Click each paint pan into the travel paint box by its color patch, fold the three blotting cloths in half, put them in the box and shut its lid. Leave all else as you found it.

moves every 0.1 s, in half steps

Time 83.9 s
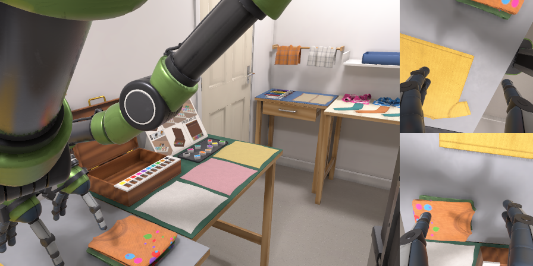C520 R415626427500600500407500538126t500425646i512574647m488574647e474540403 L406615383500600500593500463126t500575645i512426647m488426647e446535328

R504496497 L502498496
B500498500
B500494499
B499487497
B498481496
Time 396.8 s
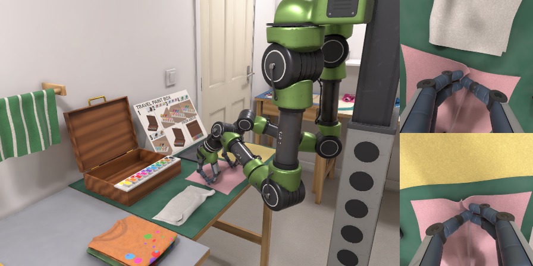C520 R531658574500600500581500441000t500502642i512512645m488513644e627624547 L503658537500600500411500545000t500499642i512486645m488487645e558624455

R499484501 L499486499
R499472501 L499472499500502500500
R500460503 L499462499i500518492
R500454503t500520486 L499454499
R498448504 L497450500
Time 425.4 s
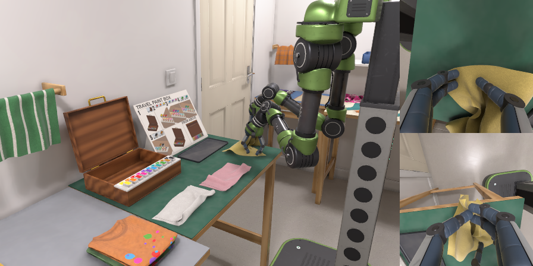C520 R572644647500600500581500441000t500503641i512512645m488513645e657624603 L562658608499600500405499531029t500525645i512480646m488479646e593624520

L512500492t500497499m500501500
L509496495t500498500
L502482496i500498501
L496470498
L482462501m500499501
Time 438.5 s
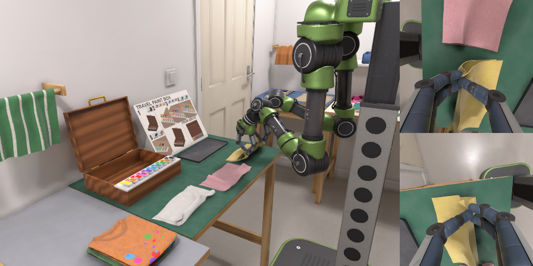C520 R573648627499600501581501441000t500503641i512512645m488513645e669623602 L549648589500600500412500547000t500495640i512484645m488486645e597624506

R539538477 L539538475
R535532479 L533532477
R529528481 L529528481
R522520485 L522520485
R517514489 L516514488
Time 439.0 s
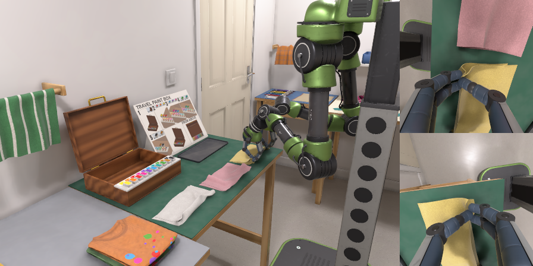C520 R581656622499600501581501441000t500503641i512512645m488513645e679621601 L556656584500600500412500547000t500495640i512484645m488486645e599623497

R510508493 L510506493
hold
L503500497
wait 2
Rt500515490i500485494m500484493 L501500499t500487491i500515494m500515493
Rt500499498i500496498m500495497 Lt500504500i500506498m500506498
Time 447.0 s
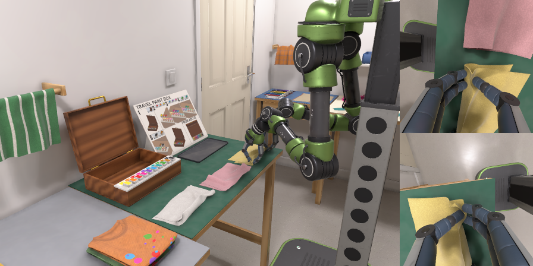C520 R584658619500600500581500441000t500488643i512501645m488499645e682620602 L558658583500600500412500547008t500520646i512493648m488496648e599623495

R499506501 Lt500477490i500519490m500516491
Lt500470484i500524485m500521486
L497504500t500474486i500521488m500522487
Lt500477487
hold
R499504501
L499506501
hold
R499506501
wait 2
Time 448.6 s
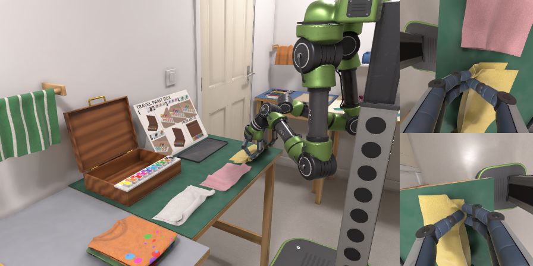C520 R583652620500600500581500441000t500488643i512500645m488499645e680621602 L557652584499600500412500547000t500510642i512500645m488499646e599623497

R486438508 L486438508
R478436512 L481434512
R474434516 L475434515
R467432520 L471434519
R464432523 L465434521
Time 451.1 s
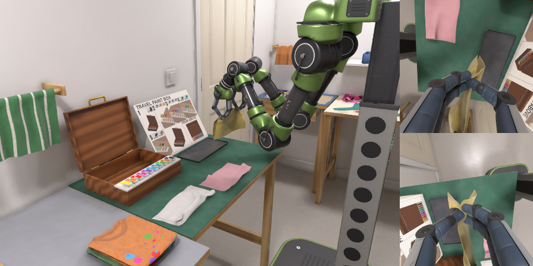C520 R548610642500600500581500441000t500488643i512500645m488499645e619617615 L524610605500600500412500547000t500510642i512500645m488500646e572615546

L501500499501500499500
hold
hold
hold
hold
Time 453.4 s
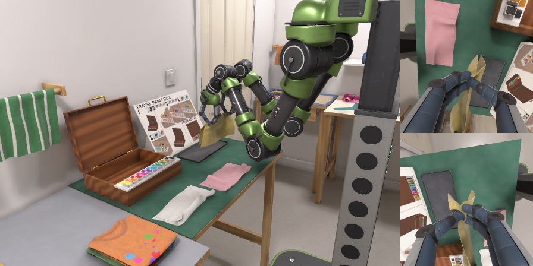C520 R530610616500600500581500441000t500488643i512500645m488499645e602617588 L506610579500600500412500547000t500510642i512500645m488500646e555615519

B500569501
B501571500
B500572500
L500500500 B500572500
B500571500
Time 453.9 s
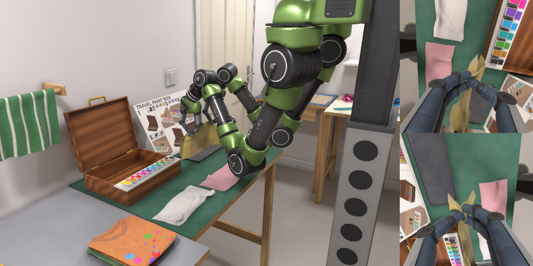C520 R509610585500600500581500441000t500488643i512500645m488499645e581617557 L485610548501600500412500547000t500510642i512500645m488500646e534615488

B501569500
B501565501
B501560500
B500554500
L504498502 B500547500
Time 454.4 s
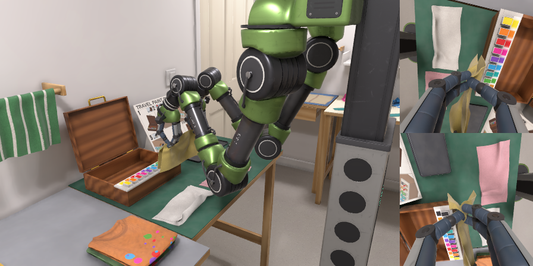C520 R492610559500600500581500441000t500488643i512500645m488499645e563617530 L468611522501600500412500547000t500510642i512500645m488500646e516615461

B500540500
B500532500
R503500503500500500500 B500523500
B500513500
hold
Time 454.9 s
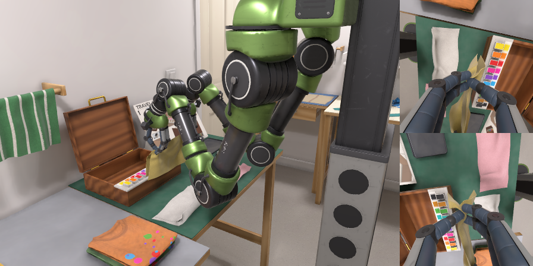C520 R482610544500600500581500441000t500488643i512500645m488499645e554617517 L458611507501600500412500547000t500510642i512500645m488500646e508615448

hold
hold
hold
hold
hold
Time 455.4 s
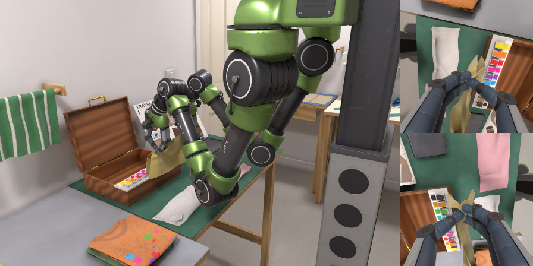C520 R483610545500600500581500441000t500488643i512500645m488499645e554617517 L459610508500600500412500547000t500510642i512500645m488500646e508615448

hold
hold
hold
hold
hold
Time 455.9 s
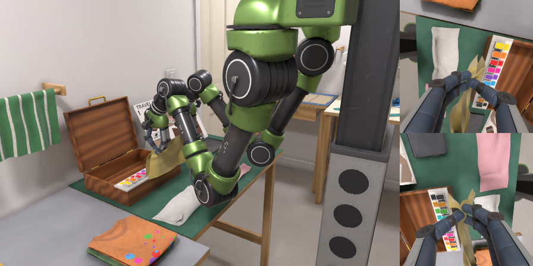C520 R483610544500600500581500441000t500488643i512500645m488499645e554617517 L459610507500600500412500547000t500510642i512500645m488500646e508615448

R491496502 L491496502501500501500
R481494506501500501500 L481494506
R470492512503500503500 L470492512503500503500
R464490514501500504500 L463490516503500503500
R458488517503500506500 L458488517503500506500
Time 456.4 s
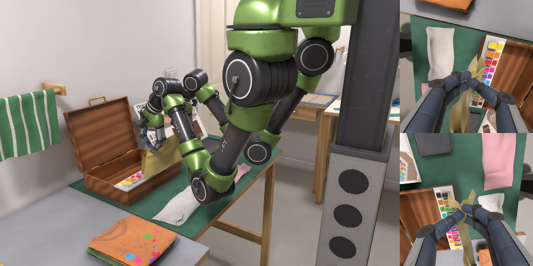C520 R478610546499600501581501441000t500488643i512500645m488499645e551615518 L455610509499600501412499547000t500510642i512500645m488500646e505614449

R455488519 L454488518
R453488519504500504500 L451488518503500506500
R448486521504500504500 L447486519504500504500
R443486520504500507500 L444486522505500506500
R438488522504500507500 L440488523505500506500
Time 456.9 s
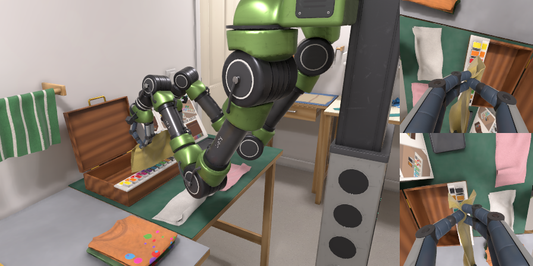C520 R467607551496600503581505441000t500488643i512500645m488499645e544612520 L443607514496600503412495547000t500510642i512500645m488500646e500611453

R437488523504500507500 L435490524504500507500
R435490524504500507500 L434490523504500507500
R433492524504500507500 L433492524504500507500
R430494527504500507500 L431494526504500507500
R428498528504500507500 L430496527504500507500
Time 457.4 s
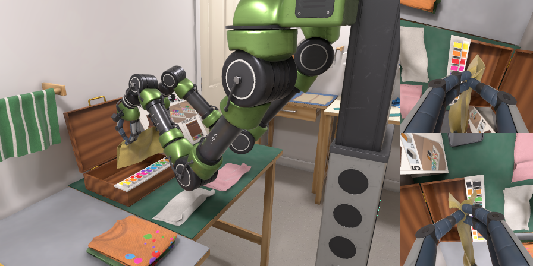C520 R452606557492599505581510442000t500488643i512500645m488499645e537606523 L428606520492599506412490547000t500510642i512500645m488500646e493606457

R429500530504500507500 L428498528504500507500
R431504531504500507500 L429504533505500506500
R431508534 L432508536505500506500
R433512537505500506500 L433512537
R436518540 L436518537503500506500
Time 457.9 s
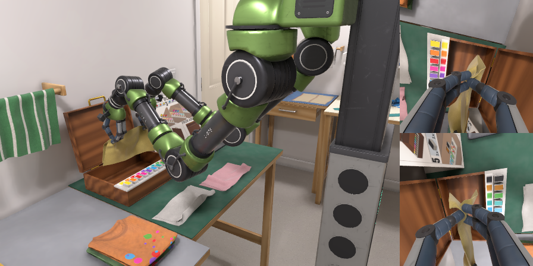C520 R437607564488599508580514442000t500488643i512500645m488499645e529600526 L414607527488599508412486546000t500510642i512500645m488500646e487600460

R442526537504500507500 L442524537503500506500
R446530536 L446532536504500507500
R453538532504500507500 L453538532505500506500
R456542529504500507500 L458542528505500506500
R461546525504500507500 L461544525505500506500
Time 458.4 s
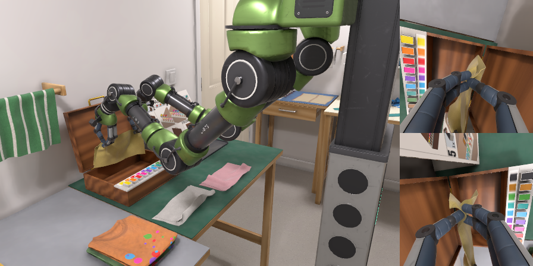C520 R426615571485598510580518442000t500488643i512500645m488499645e525595529 L403615534485598510413482546000t500510642i512500645m488500646e483596463

R464544523 L464546523
R467540523504500504500 L464542523503500506500
R467538523 L465538521
R468534521 L467532520
R471530519 L471530519
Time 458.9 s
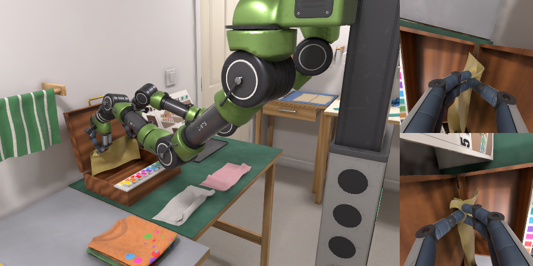C520 R419623576483598512579520442000t500488643i512500645m488499645e522592530 L395623539483598511414479546000t500510642i512500645m488500646e480593465

R477526516 L474524516
R480520513 L480522513
R488514508 L488514508
hold
hold
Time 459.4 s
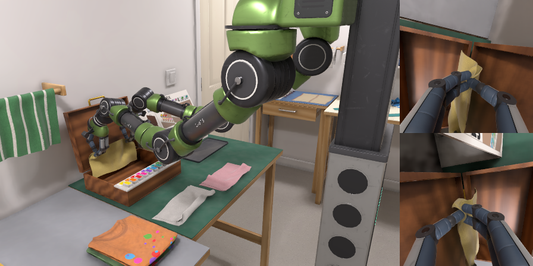C520 R415627578483598512579521442000t500488643i512500645m488499645e520588532 L391627542482598511414479546000t500510642i512500645m488500646e477589466

hold
hold
L501498499
R501498501
hold
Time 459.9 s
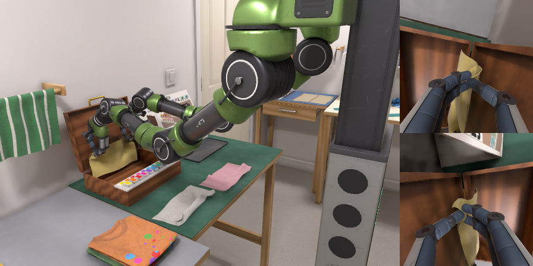C520 R415627578483598512579521442000t500488643i512500645m488499645e520588532 L391627542482598512414479546000t500510642i512500645m488500646e477589466

hold
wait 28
R507508496 L506508495499498499500
R512518492497498500500 L512518492
R522526485497498497500 L520526487497498494500
R531526480495500494500 L530528483496500493500
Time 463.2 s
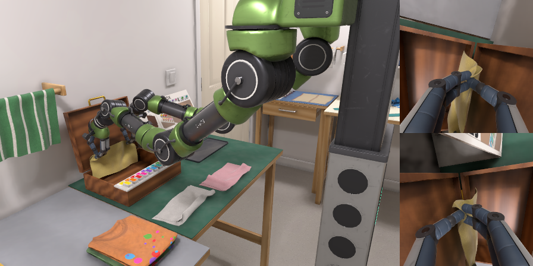C520 R416630578483598511580520443000t500488643i512500645m488499645e521590532 L392630541483598511413480545000t500510642i512500645m488500646e478590466

R539528475493500490500 L538528476495500488500
R545530472491500487500 L543530473492500488500
R546534471491500484500 L548534469491500484500
R549538471491500484500 L548538469491500484500
R546542471489500483500 L548542469489500483500
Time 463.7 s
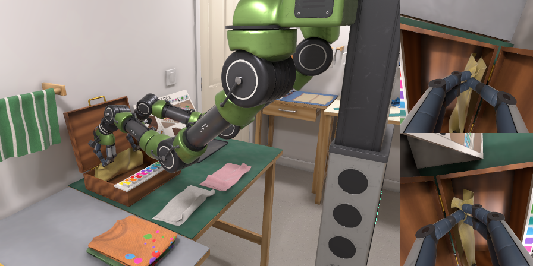C520 R425636572492600505581510442000t500488643i512500645m488499645e525595530 L401637535492600505412491546000t500510642i512501645m488500646e481595463

R546544471488500481500 L546544471488500481500
R544544471488500481500 L545544472488500481500
R543546473489500483500 L542546472488500481500
R541546476489500483500 L539544475489500483500
R535544479489500485500 L535542479489500485500
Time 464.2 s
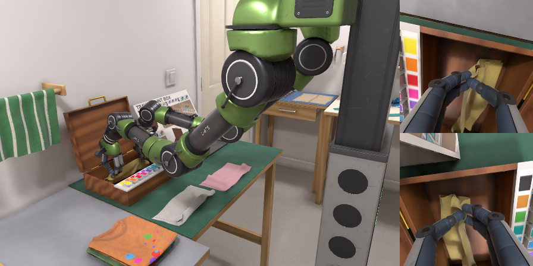C520 R434646567504600497581495442000t500488643i512500645m488499645e528598529 L410646530505600497411506546000t500510642i512501645m488500646e483598461

R529538481489500485500 L529540481489500485500
R523536484489500485500 L523536484489500485500
R517530489493500487500 L518530487493500487500
R514524492495500491500 L513524491495500491500
R510516493 L510516493
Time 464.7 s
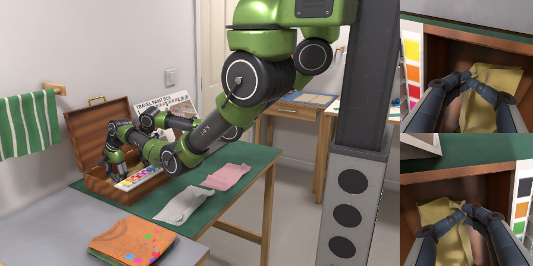C520 R438654564514599491580484442000t500488643i512500645m488499645e527597529 L415654527514599491413517545000t500510642i512501645m488500646e483597461

R509510495 L507510496
L506502497
hold
hold
L501500499
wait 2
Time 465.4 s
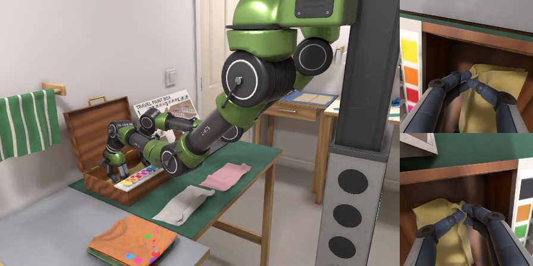C520 R439655563514599490580483442000t500488643i512500645m488499645e527597529 L416655526515598490413518545000t500510642i512501645m488500646e483597461

R501496499501500499500t500521489i500484490m500485491 L501496499t500482491i500515491m500516490
R500494500t500511496i500496496m500497497 L500494500503502500500t500492497i500503497m500504496
R499492501t500499501i500511500m500512501 L497492500t500504502i500488501m500489500
R497490503t500494503i500516502m500517502 L497490500t500508504i500484502m500484501
R499490501t500492503i500516502m500517502 L497490500500500500500t500510504i500483501m500484501
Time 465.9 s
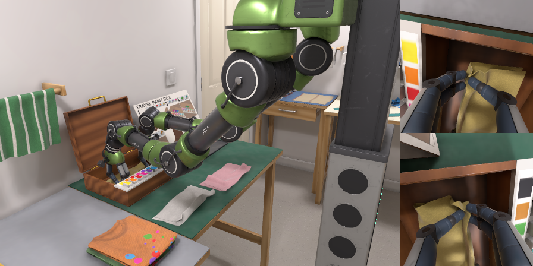C520 R439654563515598491580483442008t500486645i512511646m488511646e527597529 L415654526515598491413517546007t500514644i512489646m488489646e483598461

R499490501t500494502i500510501m500511501 L499490501i500490501m500490501
R500492500i500503500m500504500 L499492501t500502501i500496500m500496500
R499490501m500499500 L500490500
R499484501m500499500 L500484500500500503500i500501500m500501500
R499474501503500503500 L499474501501500504500
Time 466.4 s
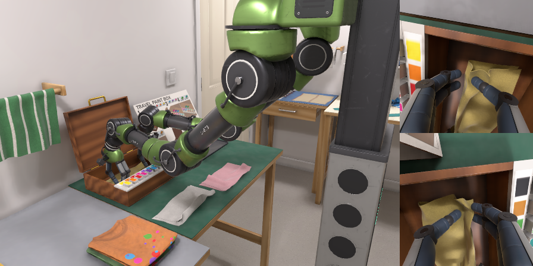C520 R438652564515598491580483442018t500482646i512517646m488517646e526596529 L414652527514599491413517546017t500518646i512483646m488483646e483597462

R499460501504500507500 L499462501504500507500
R499448501505500509500 L499448501505500509500
R500438500505500509500 L499436501507500510500
R499430499507500510500 L500428500507500510500
R503424497508500512500 L503426497508500512500
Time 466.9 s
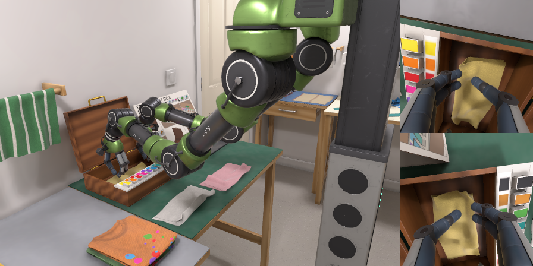C520 R437641564508600495581490442018t500482646i512517646m488517646e528598528 L413641527508600495412509547017t500518646i512484646m488484646e484598461

R504424496509500513500 L506426495508500512500
R512430492508500512500 L512430492508500512500
R515442489507500510500 L515440489507500510500
R513460491504500507500 L513460491504500507500
hold
